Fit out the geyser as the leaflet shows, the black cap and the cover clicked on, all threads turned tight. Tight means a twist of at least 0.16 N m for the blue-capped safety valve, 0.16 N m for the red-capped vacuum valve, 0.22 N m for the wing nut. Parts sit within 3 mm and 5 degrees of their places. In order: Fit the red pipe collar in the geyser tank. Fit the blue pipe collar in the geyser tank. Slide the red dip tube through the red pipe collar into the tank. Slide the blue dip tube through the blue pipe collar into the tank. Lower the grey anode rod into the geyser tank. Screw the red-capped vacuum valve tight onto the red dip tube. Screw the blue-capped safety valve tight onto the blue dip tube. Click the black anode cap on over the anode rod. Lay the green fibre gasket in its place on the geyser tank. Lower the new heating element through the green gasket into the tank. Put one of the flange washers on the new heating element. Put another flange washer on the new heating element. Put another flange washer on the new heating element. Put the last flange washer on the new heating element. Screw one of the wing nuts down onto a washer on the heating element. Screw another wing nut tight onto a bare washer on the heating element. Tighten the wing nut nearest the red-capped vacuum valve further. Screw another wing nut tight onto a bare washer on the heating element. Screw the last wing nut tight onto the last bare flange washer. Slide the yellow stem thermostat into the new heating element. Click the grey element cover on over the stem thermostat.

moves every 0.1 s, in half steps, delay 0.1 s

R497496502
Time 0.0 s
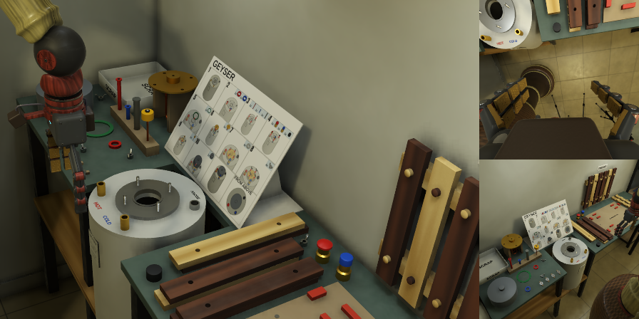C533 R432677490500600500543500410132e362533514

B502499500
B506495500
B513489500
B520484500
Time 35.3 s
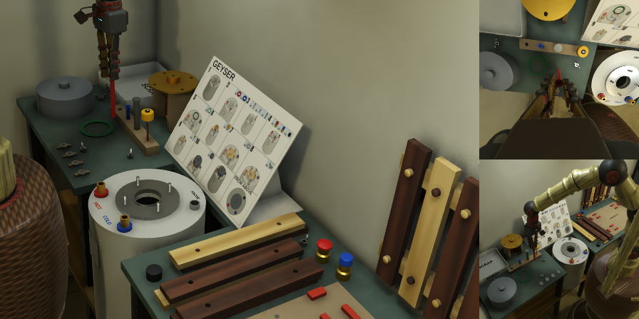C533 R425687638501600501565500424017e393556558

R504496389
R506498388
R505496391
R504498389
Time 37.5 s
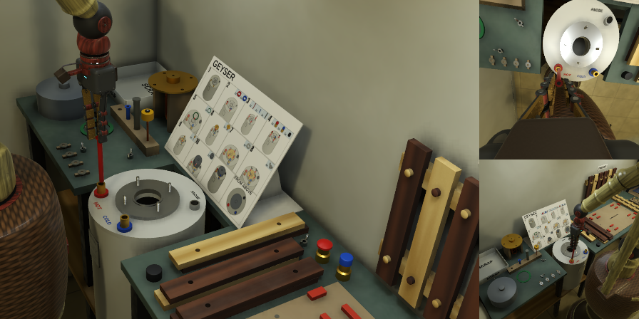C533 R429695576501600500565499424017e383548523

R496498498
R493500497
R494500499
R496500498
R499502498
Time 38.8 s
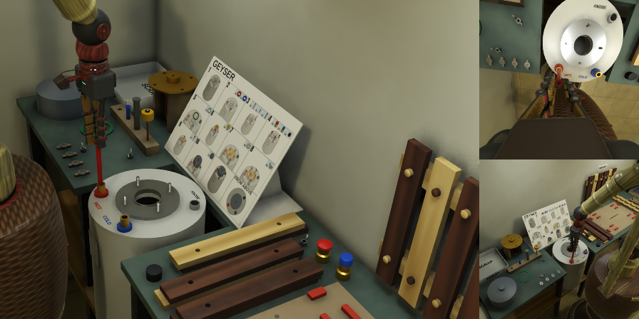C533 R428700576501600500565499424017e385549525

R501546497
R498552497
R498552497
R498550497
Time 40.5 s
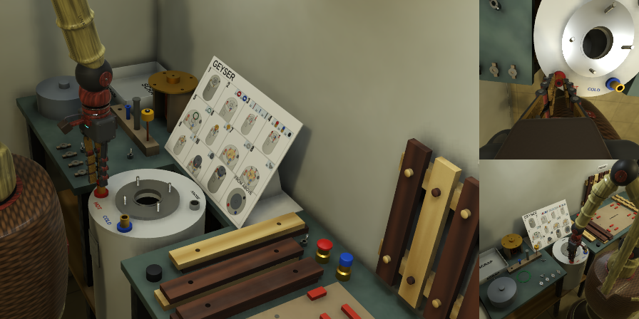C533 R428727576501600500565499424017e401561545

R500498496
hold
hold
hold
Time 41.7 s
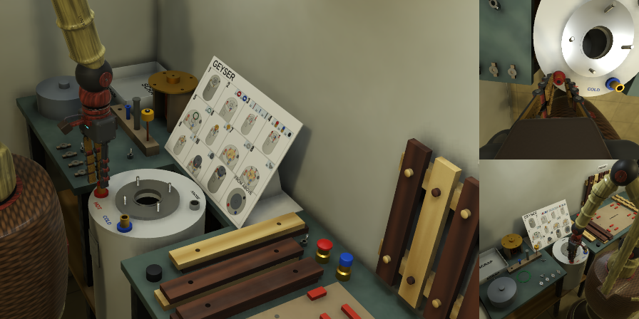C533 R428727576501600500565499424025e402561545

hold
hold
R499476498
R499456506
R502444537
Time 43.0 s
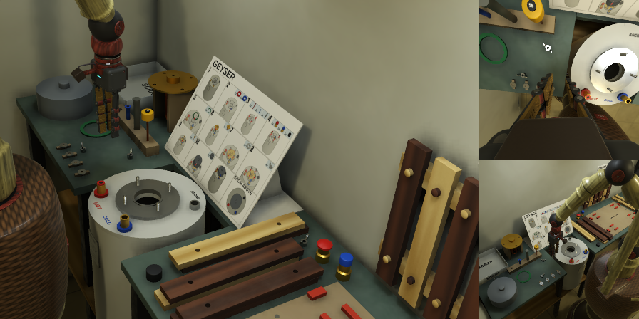C533 R429710612500600499565499424028e397559554

R502478609
R502478609
R502478609
R502482609
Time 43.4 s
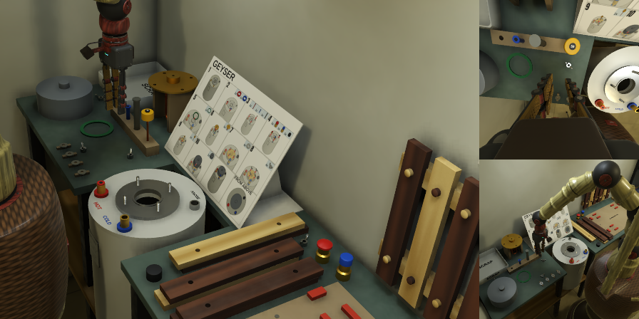C533 R429705636500600499565500424028e399564566

R502486609
R504496608
R502510602
R501536570
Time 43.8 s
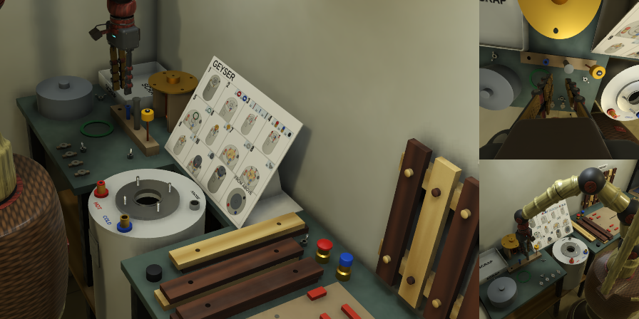C533 R430703660500600499565500424028e401572580

R499554533
R500550507
R499532498
R500516496
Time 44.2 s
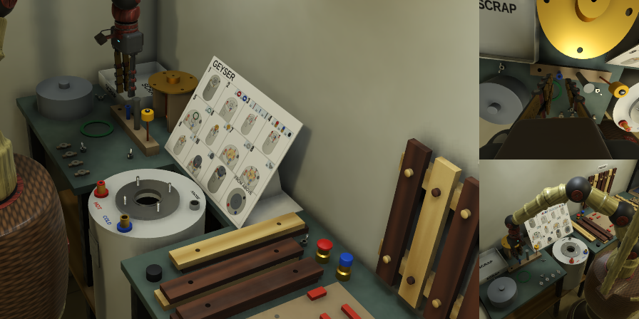C533 R431713670500600499565500424028e402581590

R500510496502500499500
R500506496
R498502497
hold
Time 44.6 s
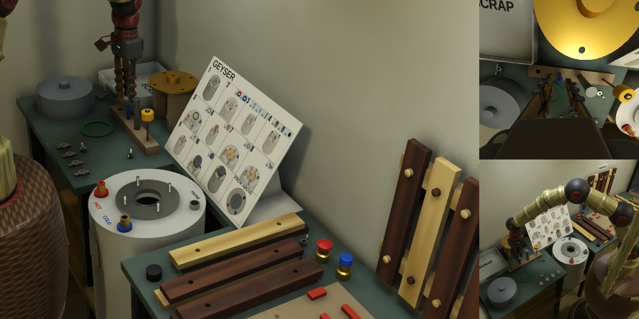C533 R431716670500600500565500424028e403582591

hold
hold
R501514497
R501530497
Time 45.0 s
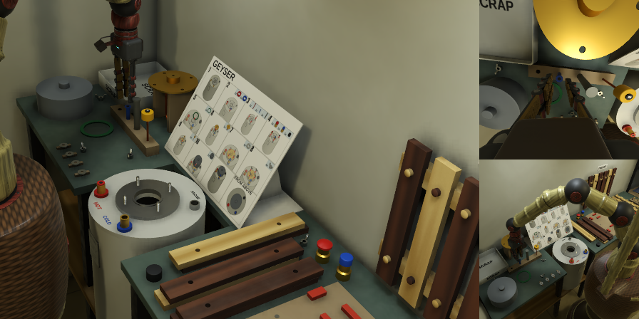C533 R431717670500600501565500424028e403583591

R500534496
R499522498
R498508497
R498500497
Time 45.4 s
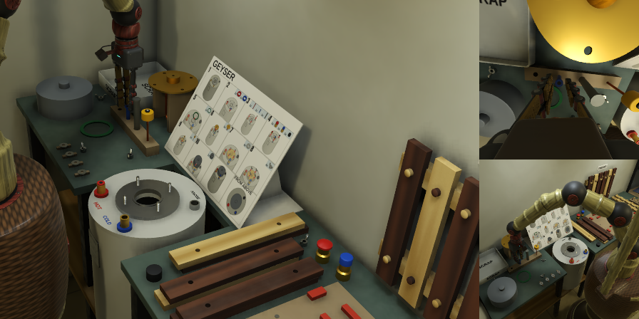C533 R431724670500600500565500424028e404586593

hold
R499496498500500500486
hold
hold
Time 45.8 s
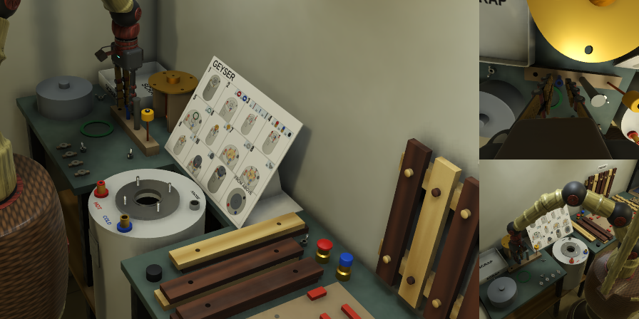C533 R431723670500600500565500424028e404586593

R500496496
hold
hold
hold
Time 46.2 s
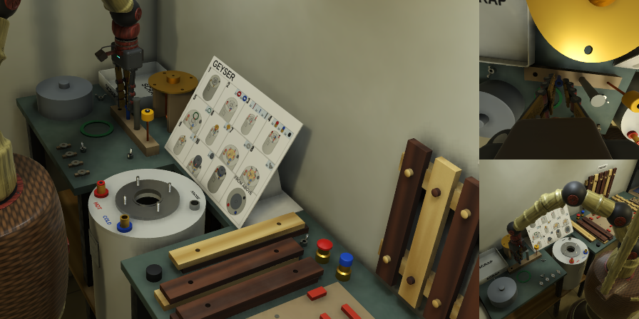C533 R431723670500600500565500424017e404586593

hold
R499476498500500500495
R499454498
R499428498
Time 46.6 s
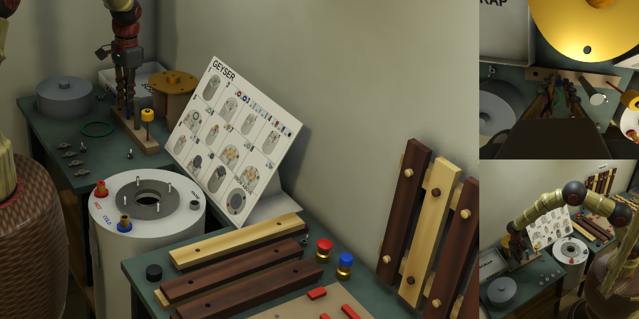C533 R431721670500600500565500424017e404586593

R498416489
R496422460
R495440423
R494460400
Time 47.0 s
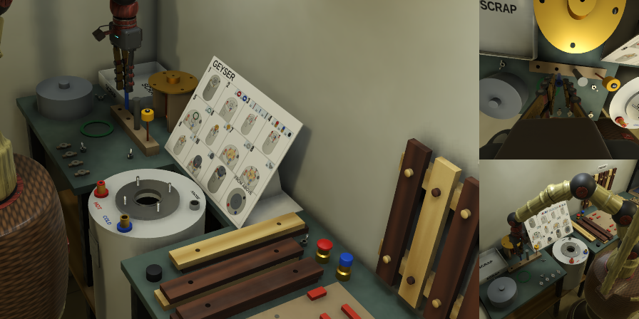C533 R430706665500600501565500424017e401576586

R493474389
R493486387
R492490388
R493490389
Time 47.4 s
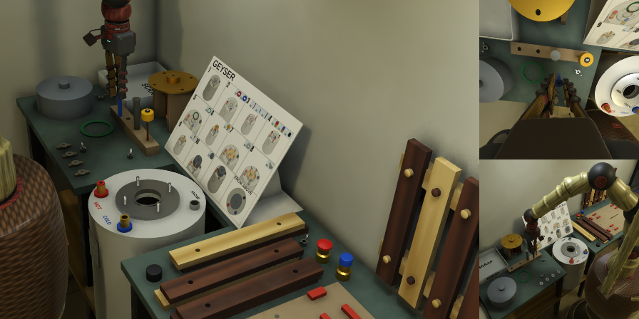C533 R429701642500600501565501424017e398565570

R493490387
R492490385
R492492385
R498490386
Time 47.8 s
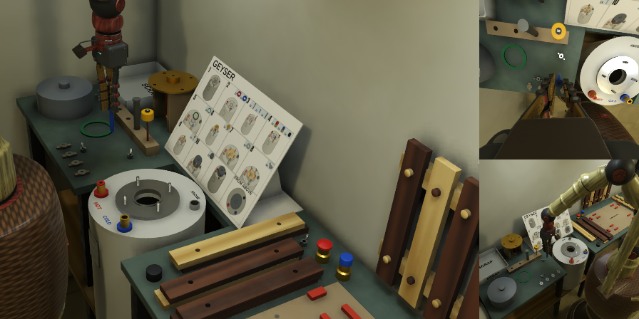C533 R427700619500600501565501424017e395557554

R503490387
R513490388
R521490390
R529490391
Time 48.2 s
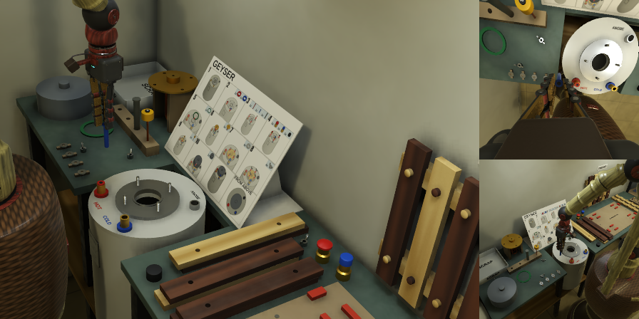C533 R429699596500600501565501424017e391552538

R532490393
R537490392
R540490393
R541494395
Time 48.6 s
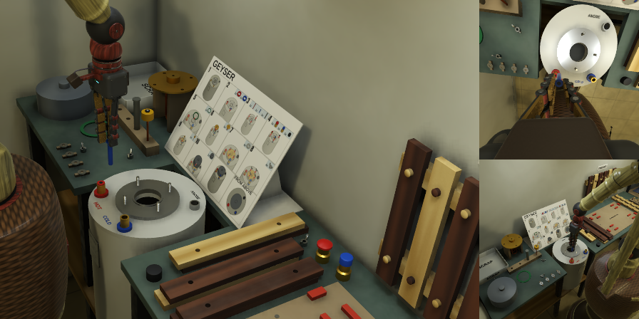C533 R436697573500600501565501424017e387549526

R542498396
R542508396
R538518401
R526536425
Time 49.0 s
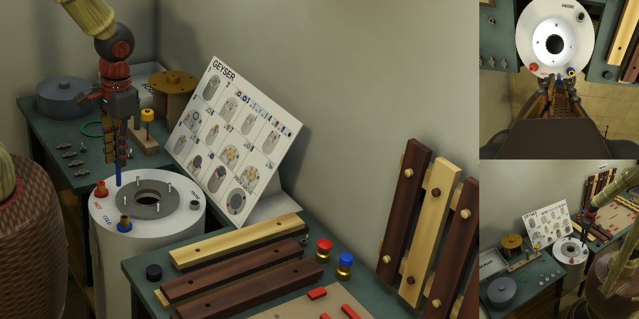C533 R444698552500600501565501424017e385549520

R516546454
R509542480
R503530493
R499518498
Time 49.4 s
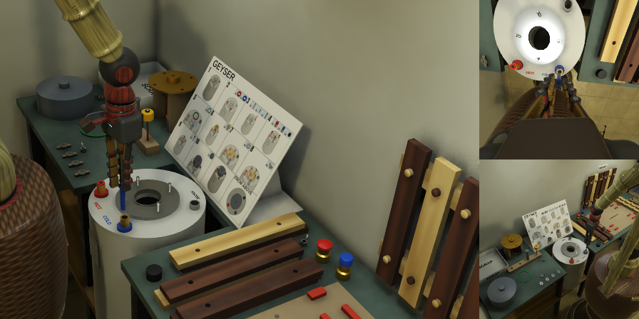C533 R447708544500600500565500424017e393552522

R498510497
R498504497
R499502498
hold
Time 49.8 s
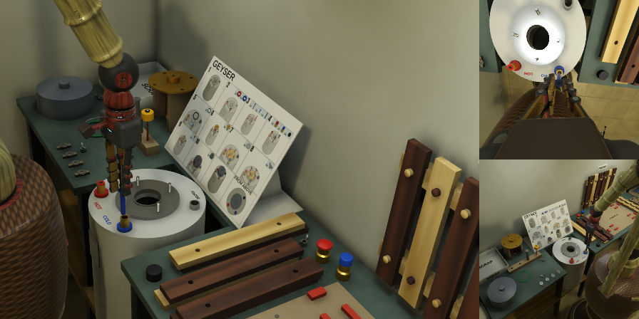C533 R447710544500600500565500424017e395552522

hold
hold
hold
R502498496
R504500495
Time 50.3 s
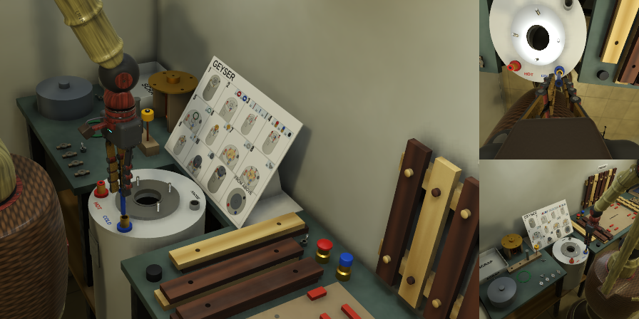C533 R447710544500600500565500424017e395552523

R502502496
R501502497
R499502498
R499502498
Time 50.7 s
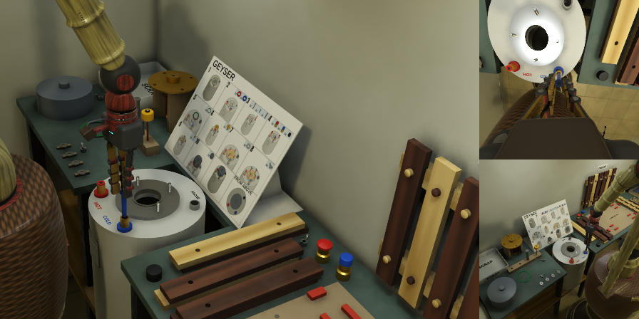C533 R448711544500600500565500424017e397553523

R499502498
R499502498
R499504498
R499508498
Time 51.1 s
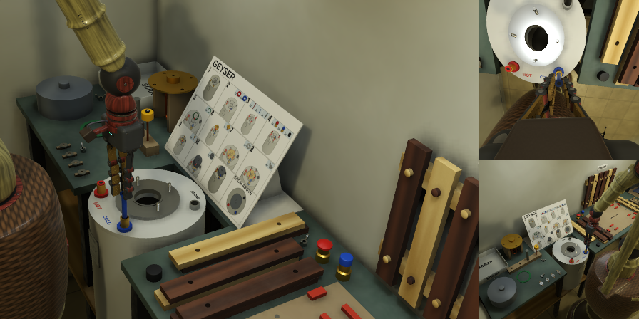C533 R448712544500600500565500424017e398553523

R498514497
R498522497
R499530498
R499536498
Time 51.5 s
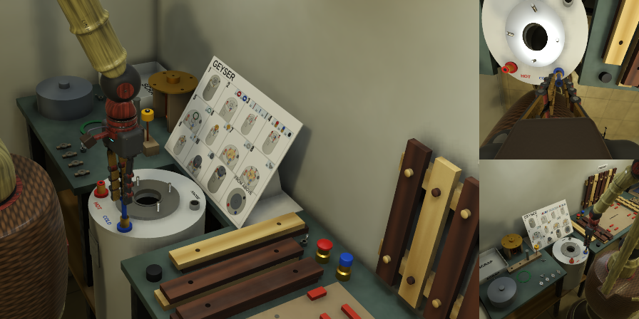C533 R448716544500600500565500424017e401555524

R499542498
R498540497
R498530497
R498518497
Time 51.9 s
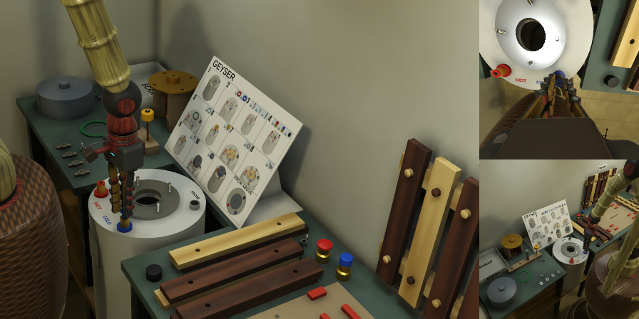C533 R448725544500600500565500424017e409559528

hold
R499500498
hold
R499498498
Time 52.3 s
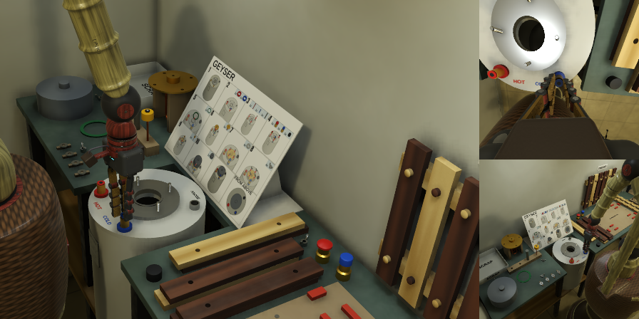C533 R448727544500600500565500424017e411561529

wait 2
R499496498500500500510
R499496498500500500508
R499498498
hold
